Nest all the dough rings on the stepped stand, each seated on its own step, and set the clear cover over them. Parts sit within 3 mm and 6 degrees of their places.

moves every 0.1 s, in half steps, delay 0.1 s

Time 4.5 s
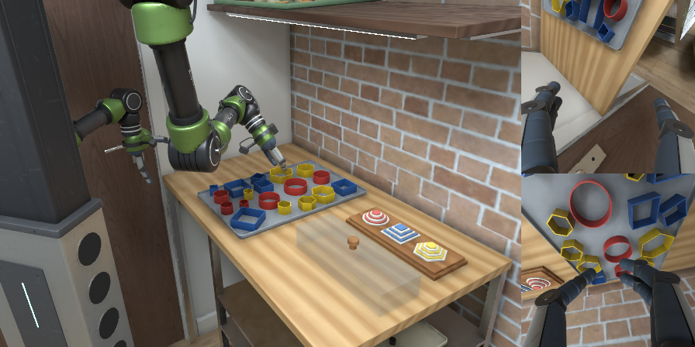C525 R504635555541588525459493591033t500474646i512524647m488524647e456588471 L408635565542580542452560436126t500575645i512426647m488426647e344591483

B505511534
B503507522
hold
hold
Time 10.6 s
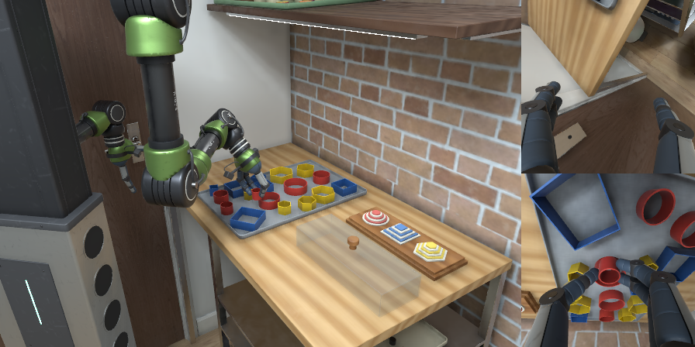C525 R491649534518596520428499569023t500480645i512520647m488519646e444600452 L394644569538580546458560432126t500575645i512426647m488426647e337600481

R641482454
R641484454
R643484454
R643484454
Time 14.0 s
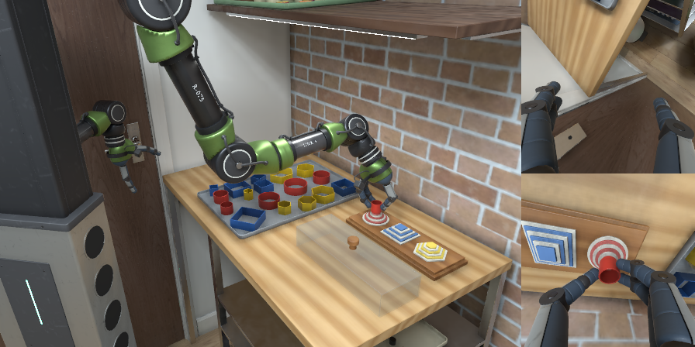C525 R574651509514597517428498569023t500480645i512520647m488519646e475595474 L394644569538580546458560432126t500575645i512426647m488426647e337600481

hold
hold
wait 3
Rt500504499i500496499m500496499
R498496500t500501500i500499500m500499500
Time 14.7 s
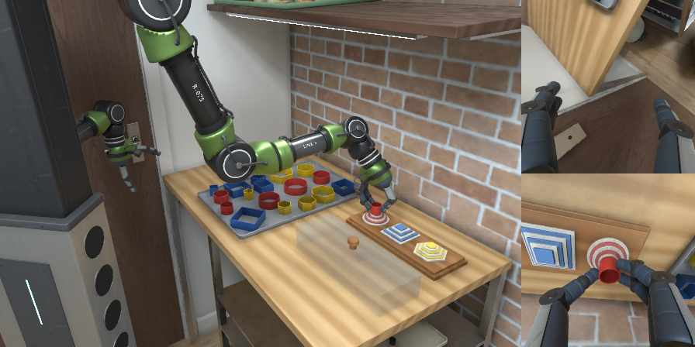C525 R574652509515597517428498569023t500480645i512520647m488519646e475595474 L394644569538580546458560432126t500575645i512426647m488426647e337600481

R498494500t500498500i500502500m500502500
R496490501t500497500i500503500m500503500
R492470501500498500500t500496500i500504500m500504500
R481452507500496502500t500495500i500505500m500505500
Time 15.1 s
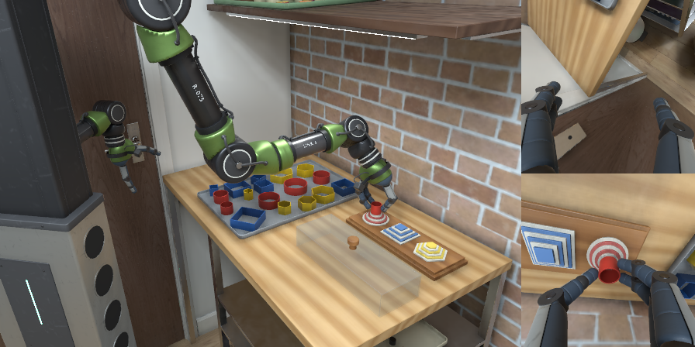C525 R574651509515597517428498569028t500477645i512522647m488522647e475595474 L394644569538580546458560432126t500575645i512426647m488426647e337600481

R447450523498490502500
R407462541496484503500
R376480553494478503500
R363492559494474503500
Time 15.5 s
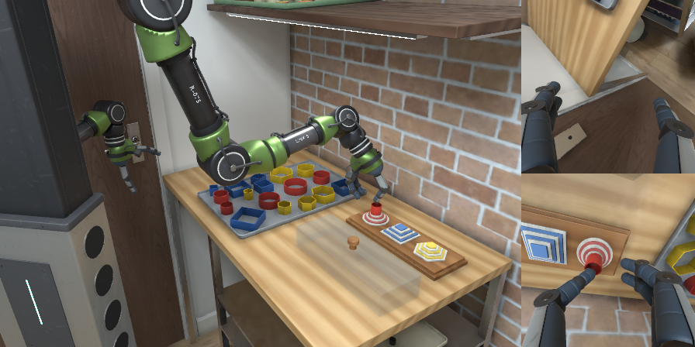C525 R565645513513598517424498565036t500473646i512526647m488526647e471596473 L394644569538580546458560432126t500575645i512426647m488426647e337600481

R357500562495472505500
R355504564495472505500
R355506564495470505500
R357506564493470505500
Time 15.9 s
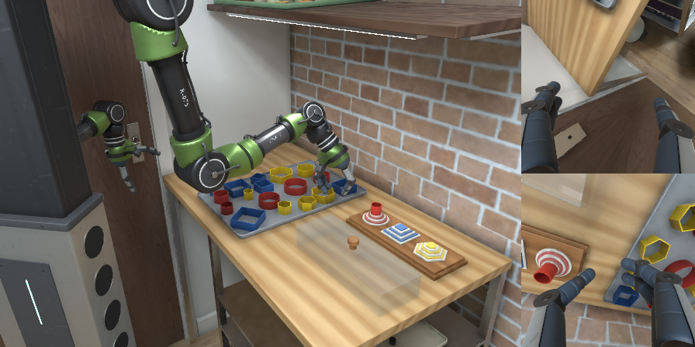C525 R543645523509598515416499554036t500473646i512526647m488526647e459599470 L394644569538580546458560432126t500575645i512426647m488426647e337600481

R357506564493468505500
R357506564493468505500
R355506564493466505500
R358506566492466503500
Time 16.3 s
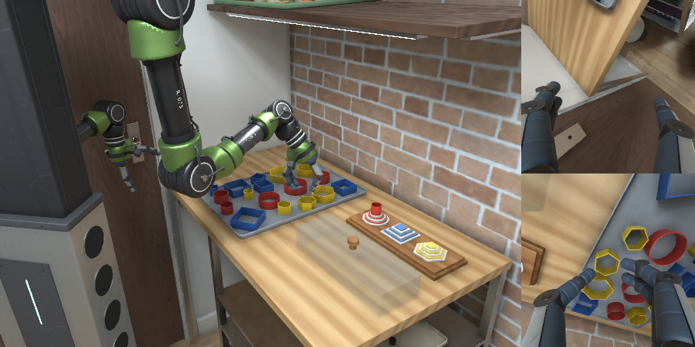C525 R521646534504599512408500539036t500473646i512526647m488526647e451600466 L394644569538580546458560432126t500575645i512426647m488426647e337600481

R357506564492466503500
R358506566492468503500
R356506566494468503500
R356506566494468503500
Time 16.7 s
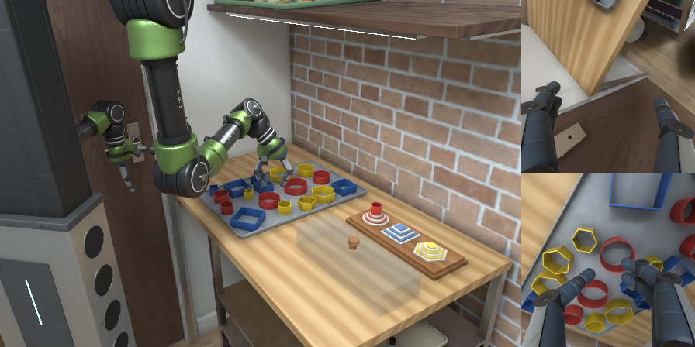C525 R499647544502600508402500522036t500473646i512526647m488526647e448600464 L394644569538580546458560432126t500575645i512426647m488426647e337600481

R355506564492468503500
R355506564492470503500
R356506566492472501500
R358508566494472501500
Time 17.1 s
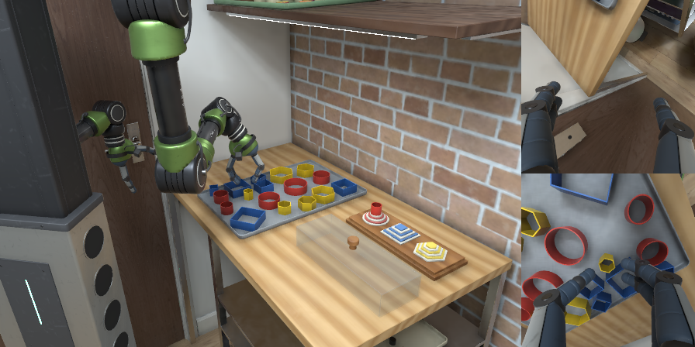C525 R477648554500600504400500505036t500473646i512526647m488526647e448600467 L394644569538580546458560432126t500575645i512426647m488426647e337600481

R367508563494476501500
R380512555496480501500
R410520539496486501500
R441524524498490502500
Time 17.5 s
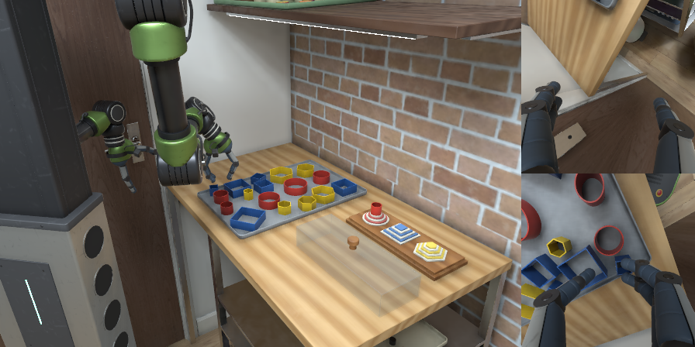C525 R456650564501600500400501492036t500473646i512526647m488526647e446599476 L394644569538580546458560432126t500575645i512426647m488426647e337600481

R467520513500494502500
hold
hold
hold
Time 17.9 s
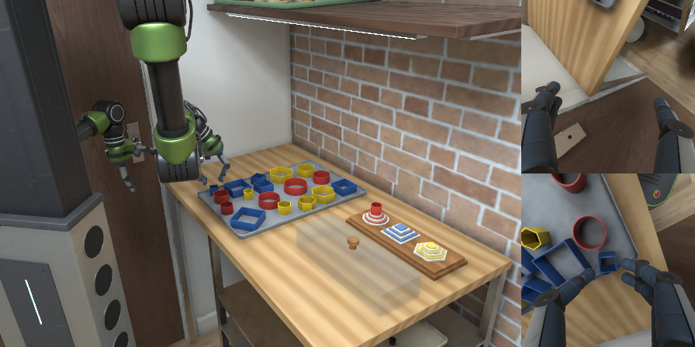C525 R451653567500600500401500489036t500473646i512526647m488526647e444598479 L394644569538580546458560432126t500575645i512426647m488426647e337600481

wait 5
R504500497
hold
hold
hold
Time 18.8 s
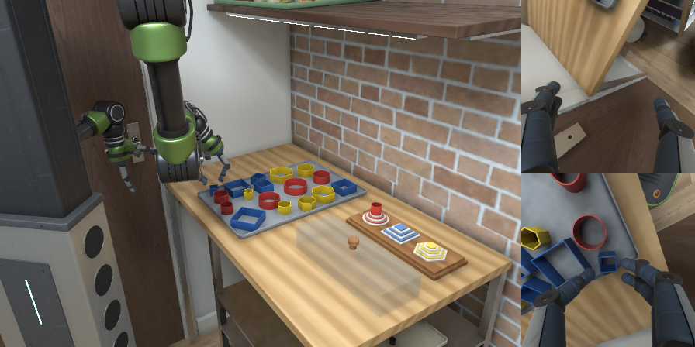C525 R451653567500600500401500489036t500473646i512526647m488526647e444598479 L394644569538580546458560432126t500575645i512426647m488426647e337600481

hold
R498512498500498500500
R497528496
R497540496
R499542496
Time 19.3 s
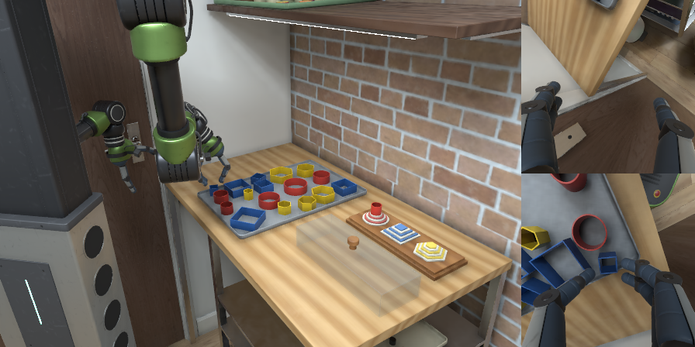C525 R451655567500600500401500488036t500473646i512526647m488526647e444598479 L394644569538580546458560432126t500575645i512426647m488426647e337600481

R500530498
hold
hold
hold
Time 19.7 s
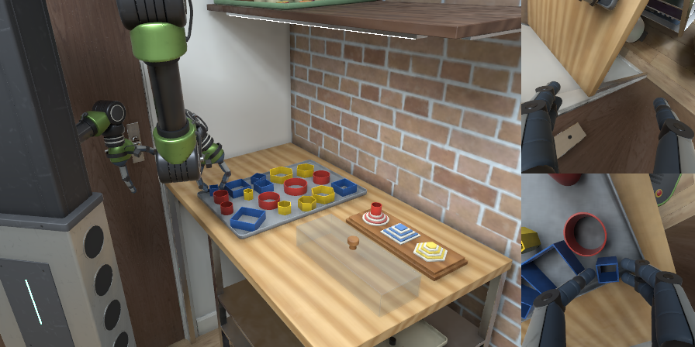C525 R451660566500600500401500488036t500473646i512526647m488526647e444598479 L394644569538580546458560432126t500575645i512426647m488426647e337600481

hold
Rt500504500i500495500m500495500
Rt500505500i500494500
Rt500505500m500495500
Rt500505500i500494500m500495500
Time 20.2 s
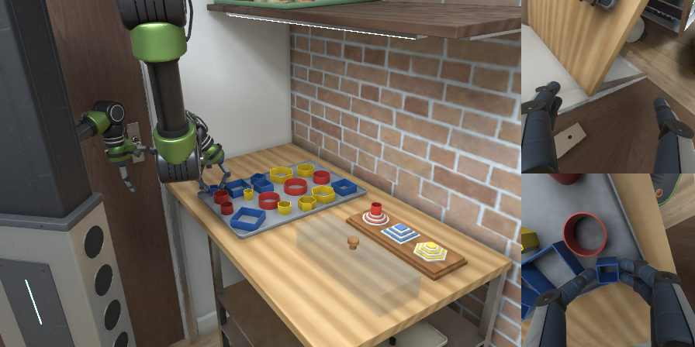C525 R451660567500600500401500488031t500476646i512523647m488523647e444598479 L394644569538580546458560432126t500575645i512426647m488426647e337600481

Rt500501500i500499500m500494500
Rt500503499i500497499m500498499
Rt500507498i500495498m500496498
Rt500510496i500493497m500494497
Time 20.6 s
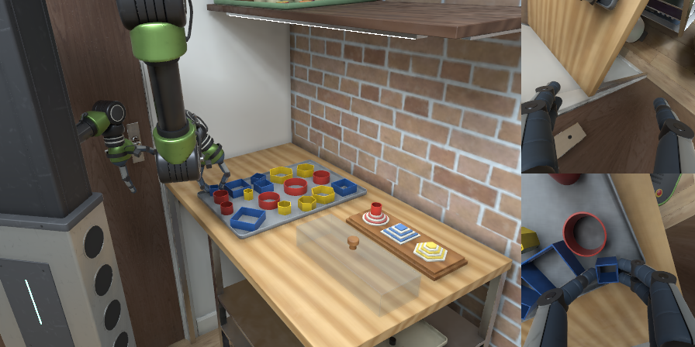C525 R451660567500600500401500488027t500477646i512521647m488521647e444598479 L394644569538580546458560432126t500575645i512426647m488426647e337600481

R500496498
R500472498t500509497i500493498m500493498
R505448495i500492498
R535434479500508500500
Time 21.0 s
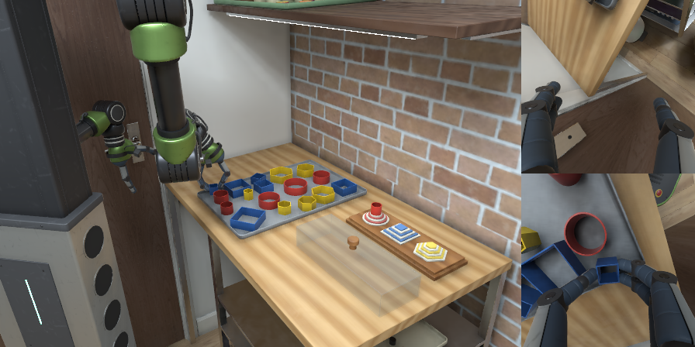C525 R451658567500600500401500488026t500478645i512521647m488521646e444598479 L394644569538580546458560432126t500575645i512426647m488426647e337600481

R569438458500516500500
R603452439500524500500
R621468429500526500500
R630480421500530500500
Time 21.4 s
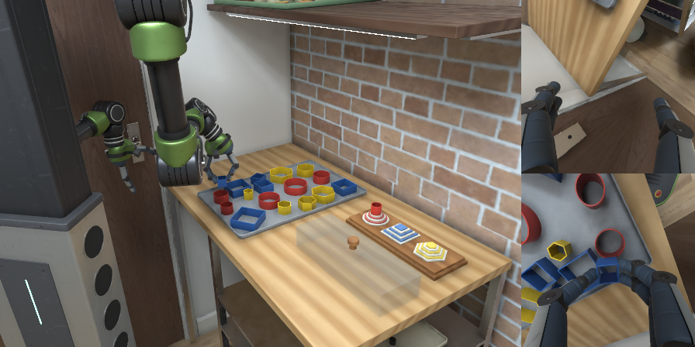C525 R461650561499600500400499496026t500478645i512521647m488521646e446599475 L394644569538580546458560432126t500575645i512426647m488426647e337600481

R632486419500530498500
R632488421500532498500
R632488421498534498500
R634488421498536498500
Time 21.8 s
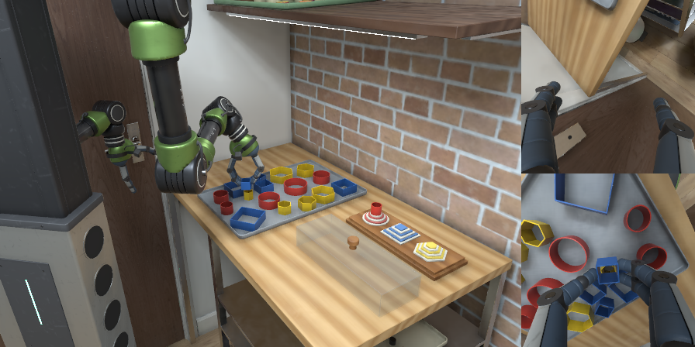C525 R482647549499600500401499513026t500478645i512521647m488521646e448600467 L394644569538580546458560432126t500575645i512426647m488426647e337600481

R634488419500536498500
R634488419500538498500
R634488421500538498500
R634488421500538498500
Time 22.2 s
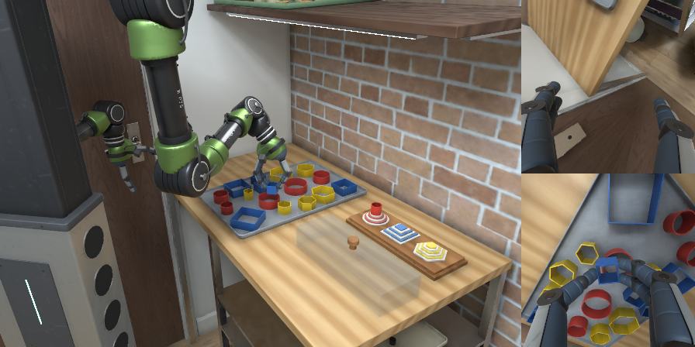C525 R503646536499600500405499532026t500478645i512521647m488521646e449600465 L394644569538580546458560432126t500575645i512426647m488426647e337600481

R634488421500538498500
R634488421498538498500
R634488421498538498500
R634488421498538498500
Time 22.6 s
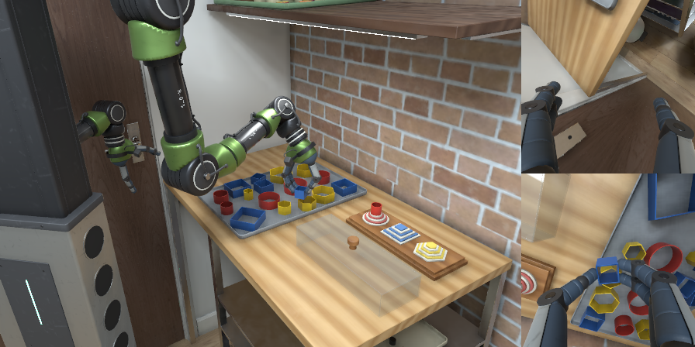C525 R524644524499600500414499550026t500478645i512521647m488521646e452600468 L394644569538580546458560432126t500575645i512426647m488426647e337600481

R634488421500538498500
R634488421500538498500
R634488421500536498500
R634486421498534498500
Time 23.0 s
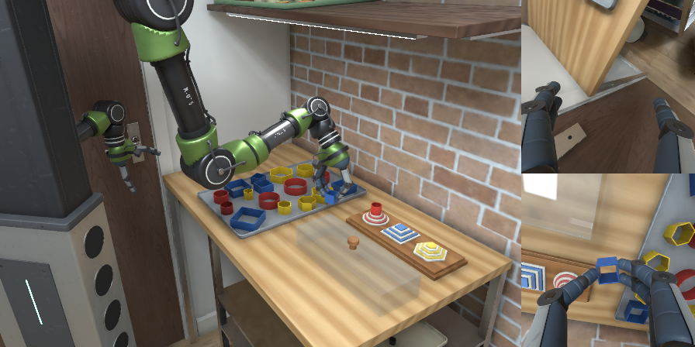C525 R545643512499600500426499567026t500478645i512521647m488521646e462598473 L394644569538580546458560432126t500575645i512426647m488426647e337600481

R634486421498534498500
R634486419500532498500
R632486421500530498500
R623490425500528498500
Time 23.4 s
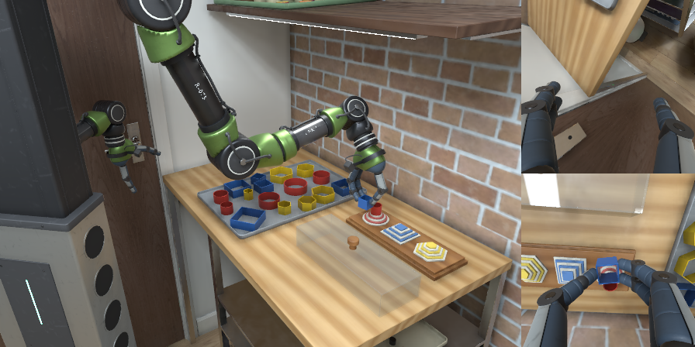C525 R566641500499600500439499579026t500478645i512521647m488521646e477594476 L394644569538580546458560432126t500575645i512426647m488426647e337600481

R610496432500524498500
R580506449500518498500
R552514467
R526512482
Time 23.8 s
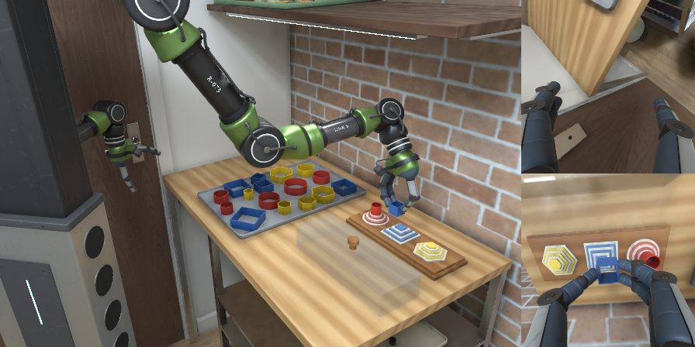C525 R583641490499600500449499586026t500478645i512521647m488521646e492587477 L394644569538580546458560432126t500575645i512426647m488426647e337600481

hold
R501502496500502500500
hold
hold
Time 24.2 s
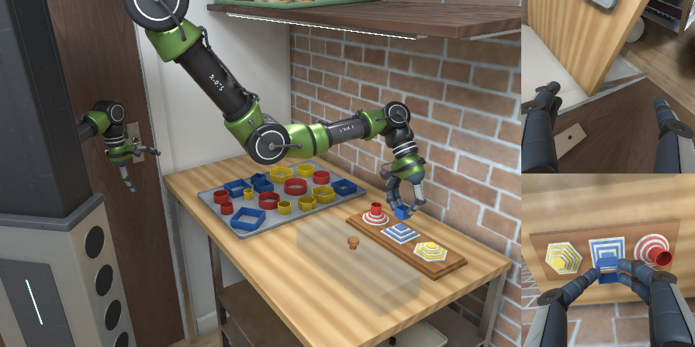C525 R586643489500600500451500587026t500478645i512521647m488521646e495585477 L394644569538580546458560432126t500575645i512426647m488426647e337600481

hold
hold
R498496498
hold
R496494499
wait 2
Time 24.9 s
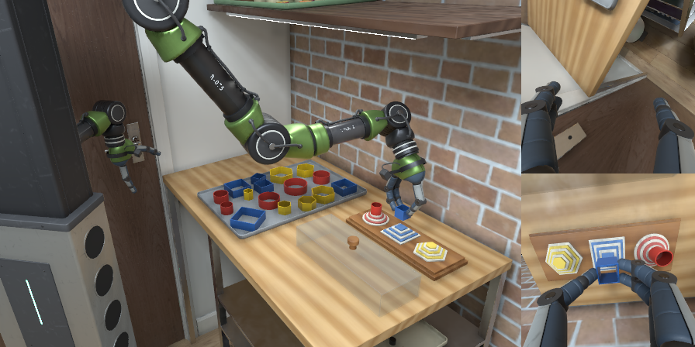C525 R586643489499600500451500587026t500478645i512521647m488521646e495585477 L394644569538580546458560432126t500575645i512426647m488426647e337600481

hold
R496512499500500502500
R498526498
R498538498503500504500
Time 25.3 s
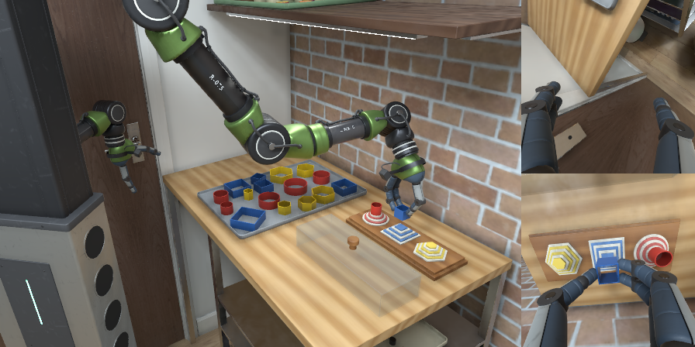C525 R585643489499600500451499587026t500478645i512521647m488521646e495585477 L394644569538580546458560432126t500575645i512426647m488426647e337600481

R498540498
R498534498
R498524498
R498514498
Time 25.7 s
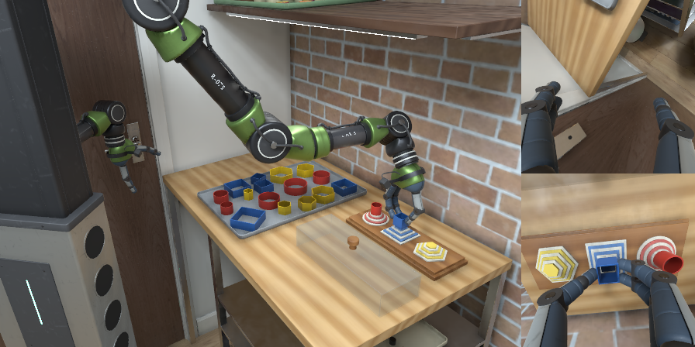C525 R585650489497600501451498587026t500478645i512521647m488521646e496584477 L394644569538580546458560432126t500575645i512426647m488426647e337600481

hold
hold
hold
hold
hold
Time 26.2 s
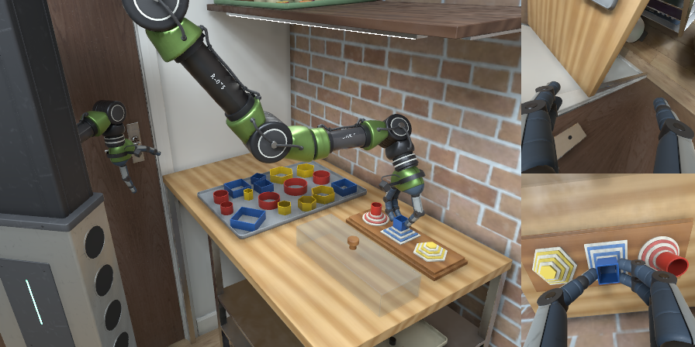C525 R585651489498600501451498587026t500478645i512521647m488521646e496584477 L394644569538580546458560432126t500575645i512426647m488426647e337600481

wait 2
Rt500506498i500494498m500494498
R498496498t500502500i500498500m500498500
R498494498t500499500i500501500m500501500
R498490500t500498500i500502500m500502500
R494470501t500497500i500503500m500504500
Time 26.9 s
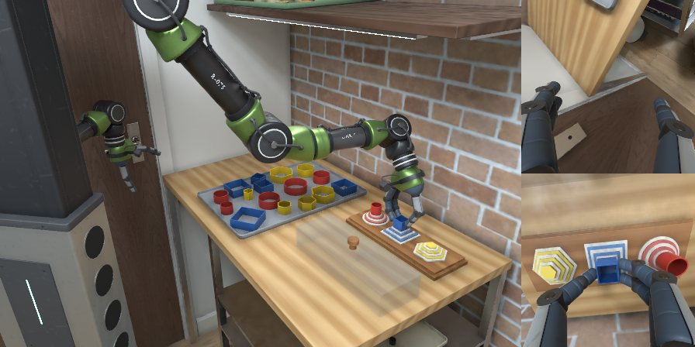C525 R585651489498600501451498587028t500477645i512522647m488522647e496584477 L394644569538580546458560432126t500575645i512426647m488426647e337600481

R484452504500496498500t500496500i500504500m500505500
R456446514500492498500t500488500i500512500m500512500
R423456527500486500500i500512500m500511500
R390474537500480500500
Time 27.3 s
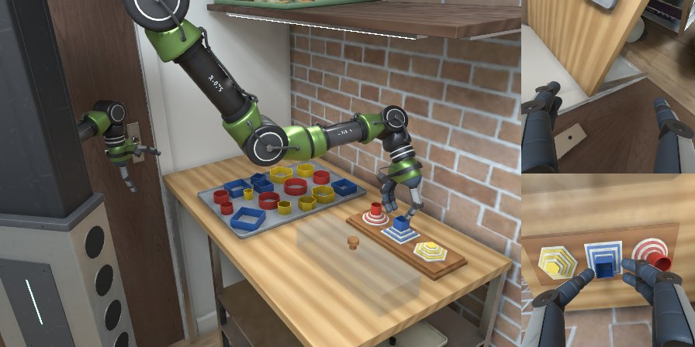C525 R582645490498600501449498586043t500469645i512529647m488530647e494586477 L394644569538580546458560432126t500575645i512426647m488426647e337600481

R371490546500474500500t500496500
R359500550500472500500
R356504552500470500500
R354506552500468500500
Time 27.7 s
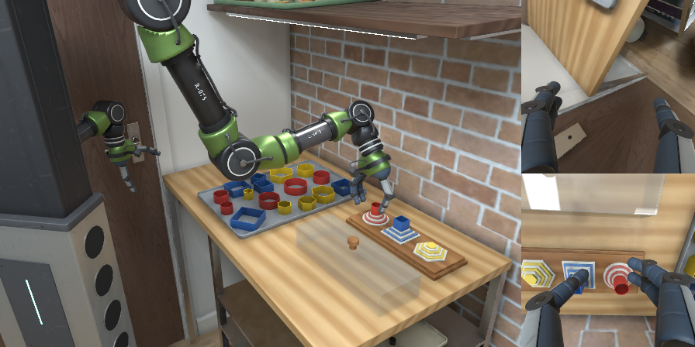C525 R563643498499600501438499578055t500464645i512536647m488535647e477594475 L394644569538580546458560432126t500575645i512426647m488426647e337600481

R354506550500466500500
R354506550500464500500
R352506551500464500500
R352506553500464502500
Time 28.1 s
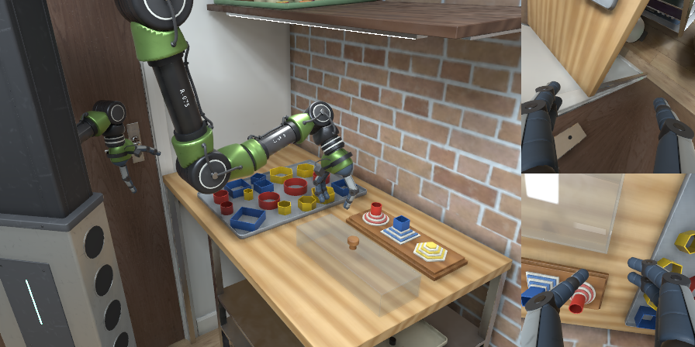C525 R541644506499600500425500566055t500463645i512536647m488535647e460599469 L394644569538580546458560432126t500575645i512426647m488426647e337600481

R354506552500464502500
R354506552500464502500
R354506550502464500500
R354506552502464500500
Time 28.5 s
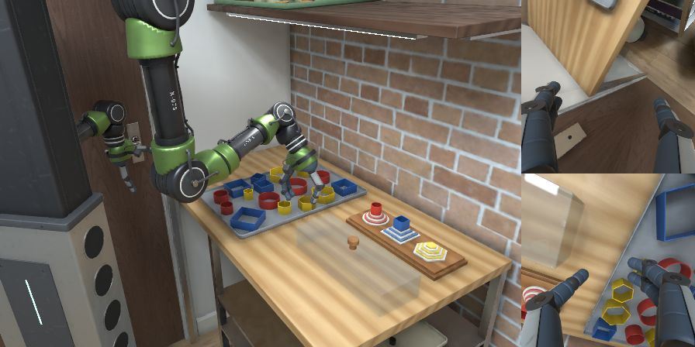C525 R518645515499600499413500550055t500463645i512536647m488535647e447600461 L394644569538580546458560432126t500575645i512426647m488426647e337600481

R354506552502466500500
R354508552502466502500
R354508552500468502500
R356508552500468502500
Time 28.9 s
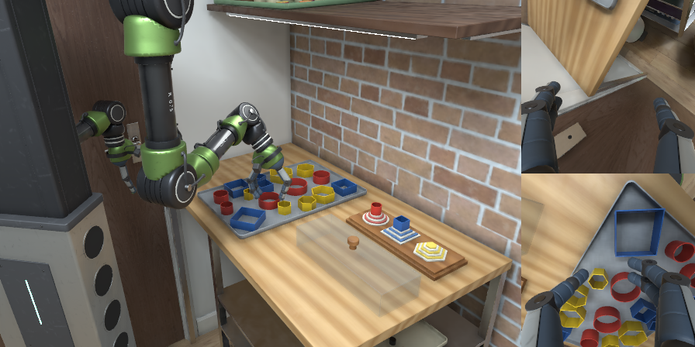C525 R495646523500600499406500533055t500463645i512536647m488535647e442600452 L394644569538580546458560432126t500575645i512426647m488426647e337600481

R358508552500470502500
R365514549502474502500
R381522543502478502500
R411528530500484502500
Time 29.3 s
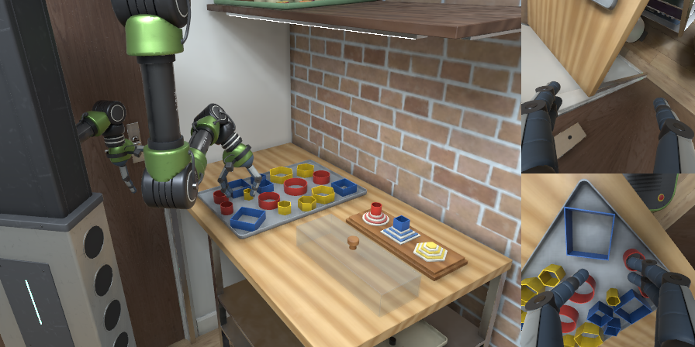C525 R474648532501600499402501517055t500463645i512536647m488535647e445599449 L394644569538580546458560432126t500575645i512426647m488426647e337600481

R442530520500488502500
R471524510
hold
hold
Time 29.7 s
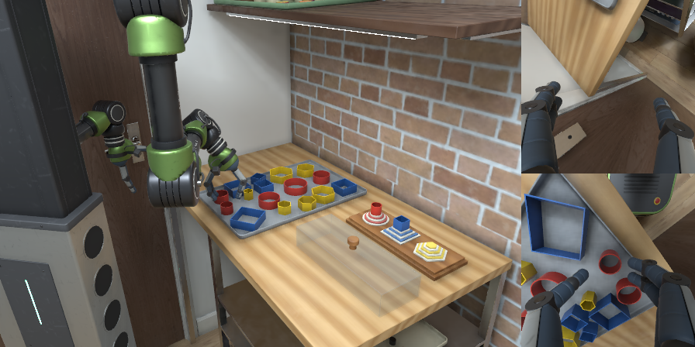C525 R465652535500600499401500511055t500463645i512536647m488535647e447600451 L394644569538580546458560432126t500575645i512426647m488426647e337600481

hold
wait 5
R500502498
hold
hold
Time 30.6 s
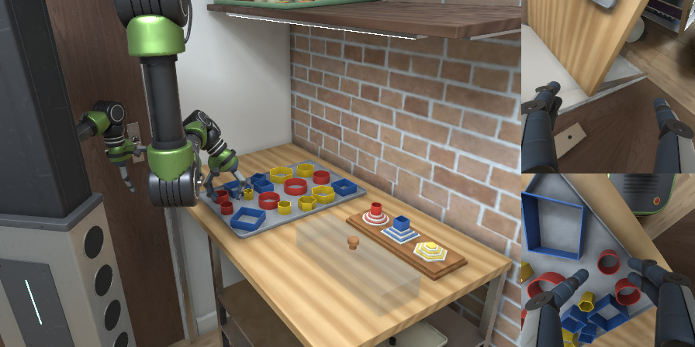C525 R464653535500600500401500511055t500463645i512536647m488535647e447600451 L394644569538580546458560432126t500575645i512426647m488426647e337600481

hold
hold
R500516500t500505500i500495500m500495500
R500534500
R500542500i500495500m500495500
